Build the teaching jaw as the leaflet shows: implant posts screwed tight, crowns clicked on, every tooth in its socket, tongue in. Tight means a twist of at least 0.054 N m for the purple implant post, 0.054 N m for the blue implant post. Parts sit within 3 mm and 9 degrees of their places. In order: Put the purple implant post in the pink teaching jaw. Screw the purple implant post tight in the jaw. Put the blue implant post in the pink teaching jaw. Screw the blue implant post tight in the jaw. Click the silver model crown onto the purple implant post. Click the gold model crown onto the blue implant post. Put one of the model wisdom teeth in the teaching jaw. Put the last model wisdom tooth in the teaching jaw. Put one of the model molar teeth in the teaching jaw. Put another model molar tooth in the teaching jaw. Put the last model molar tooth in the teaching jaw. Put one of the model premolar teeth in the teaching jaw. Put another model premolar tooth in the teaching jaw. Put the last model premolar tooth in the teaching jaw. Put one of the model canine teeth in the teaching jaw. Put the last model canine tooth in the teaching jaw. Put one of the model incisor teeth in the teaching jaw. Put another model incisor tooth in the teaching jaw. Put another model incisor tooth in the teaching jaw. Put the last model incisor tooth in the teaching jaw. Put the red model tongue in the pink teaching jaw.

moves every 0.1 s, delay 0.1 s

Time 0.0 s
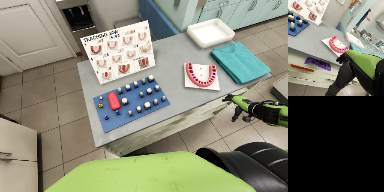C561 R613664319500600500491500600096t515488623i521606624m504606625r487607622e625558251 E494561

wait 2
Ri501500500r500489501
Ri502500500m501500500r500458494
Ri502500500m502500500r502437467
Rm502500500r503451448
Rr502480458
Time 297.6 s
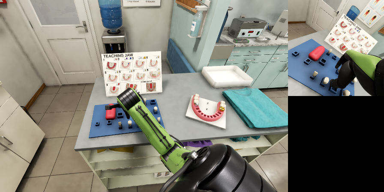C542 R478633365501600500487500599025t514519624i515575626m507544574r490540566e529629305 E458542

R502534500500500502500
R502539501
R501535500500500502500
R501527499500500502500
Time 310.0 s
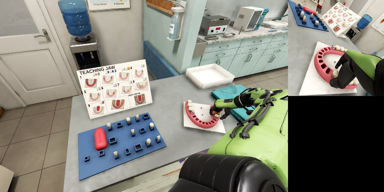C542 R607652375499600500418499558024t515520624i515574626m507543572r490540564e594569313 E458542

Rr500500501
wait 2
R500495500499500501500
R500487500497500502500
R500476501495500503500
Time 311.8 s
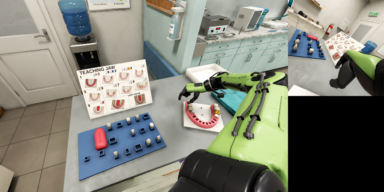C542 R552634390468594508409467525025t515520624i515575626m506544574r490540566e588562321 E458542

R439501500513500509500
R438502498514503509500
R439503498514507509500
R440501496513511510500
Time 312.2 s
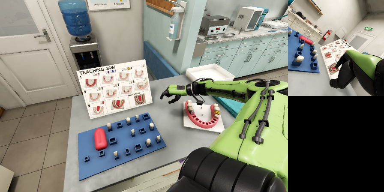C542 R529634391458588523413454519025t515520624i515575626m506544574r490540566e589567319 E458542

R442501495512515510500
R446501495511518509500
R451500496508521508500
R456500498504523507500
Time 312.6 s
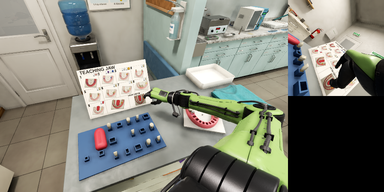C542 R502634390456575550427438528025t515520624i515575626m506544574r490540566e587593309 E458542

R459500499500523505500
R460500500496523503500
R460500501492521502500
R456499500489518500500
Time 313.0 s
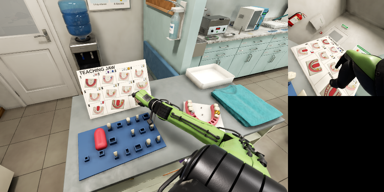C542 R487634390468573561442434548025t515520624i515575626m506544574r490540566e573614303 E458542

R453499498485515497500
R450499494481510494500
R447500488478505491500
R445499481477499488500
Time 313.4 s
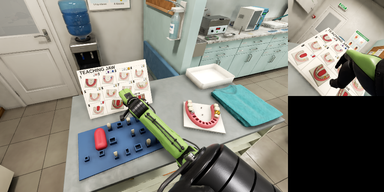C542 R465634388486588546453453575025t515520624i515575626m506544574r490540566e529630302 E458542

R447499474476494486500
R454498471478490486500
R463497471481489488500
R476498478487492492500
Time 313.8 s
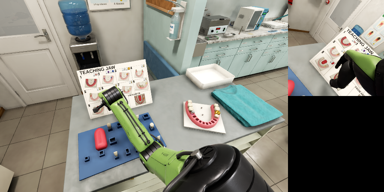C542 R444634376501599514440490579025t515520624i515575626m506544574r490540566e501623306 E458542

R490499489494496496500
hold
hold
hold
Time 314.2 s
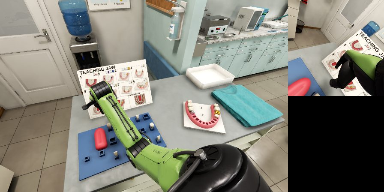C542 R440634372507600505435500576025t515520624i515575626m506544574r490540566e497622306 E458542

B497500496
B490500483
B479501464
B470502444
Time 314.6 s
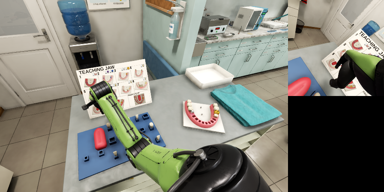C542 R440634371507600505435501576025t515520624i515575626m506544574r490540566e501621304 E458542

R505497498 B463503430
B460503425
B460504426
B464504432
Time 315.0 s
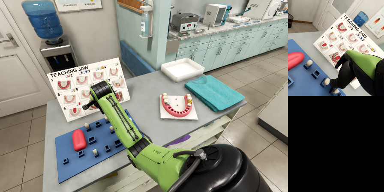C542 R440634372507600505435500576025t515520624i515575626m506544574r490540566e497622306 E458542

R499500500 B471503446
B481502465
R497501501 B491502484
hold
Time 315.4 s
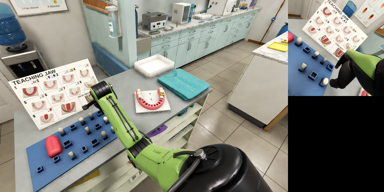C542 R440633372506600506435500576025t515520624i515575626m506544574r490540566e496622306 E458542

hold
hold
R501499499
hold
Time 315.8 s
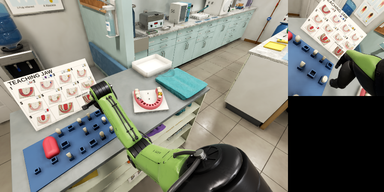C542 R440634371506600505435500576025t515520624i515575626m506544574r490540566e497622306 E458542

hold
hold
hold
hold
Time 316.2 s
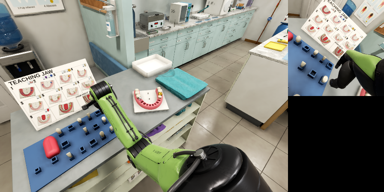C542 R440634371506600505435500576025t515520624i515575626m506544574r490540566e497622306 E458542

R500517501500501500500 B500500500
R500535502500501501500
R501540502
R501535501
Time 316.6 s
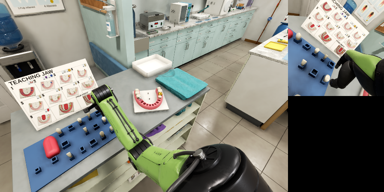C542 R440641372506600505436500577025t515520624i515575626m506544574r490540566e499624304 E458542

R500527499
R500518499
R500509500
R500503500
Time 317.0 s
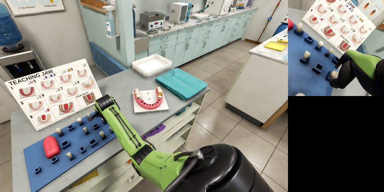C542 R440654372506600505436500577025t515520624i515575626m506544574r490540566e501626301 E458542

hold
hold
hold
R500499500499501500500t500504501i500494500
R501499500
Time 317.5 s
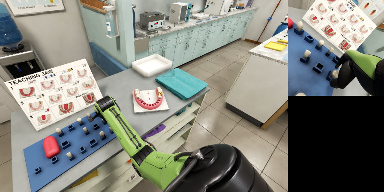C542 R440654372505600505436500577023t515520624i515573626m506544574r490540566e501626301 E458542

Rt500505500i500494500
R501500499t500506500i500494500
Rt500506500i500494500
Rt500505500i500494500
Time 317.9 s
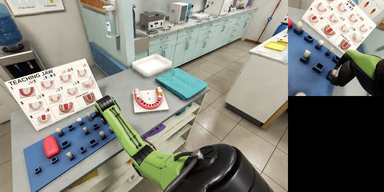C542 R440654372505600504436500577014t515526625i516567626m506544574r490540566e501626301 E458542

Rt500505500i500493500
Rt500504499i500495499
Rt500505498i500494498m500500497r500500498
R500500500i501495498r500500497
